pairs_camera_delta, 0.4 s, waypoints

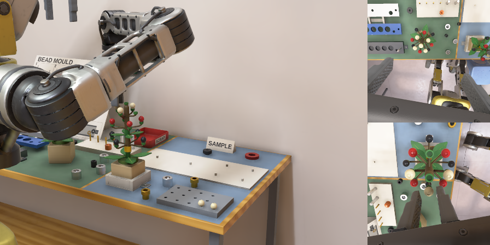R -181 -60 1280, 0 96 27, -23 26 -94, 26. L -358 -309 1374, 0 96 28, 74 19 -65, 110. Base. Camera 527, 0 -96 -28

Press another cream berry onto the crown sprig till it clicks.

R: position x=+38 y=-14 z=-37 rotation rx=+0.0 ry=+0.0 rz=-0.1 | L: position x=+0 y=+0 z=+0 | base forward=+0 left=+0 turn_left=+0.0
